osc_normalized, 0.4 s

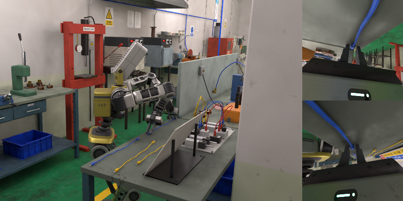R 244 -76 17, -40 -59 -71, 83 -56 0, 20. L 484 282 18, 39 59 -71, -83 56 0, 20. Base. Camera 10 -1972 672, 12 97 -22, 99 -12 4

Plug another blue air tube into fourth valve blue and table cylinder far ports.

[0.000, -0.001, -0.015, 0.000, 0.000, 0.000, 0.64, 0.001, 0.002, -0.016, 0.000, 0.000, 0.000, 0.64, 0.000, 0.000, 0.000]
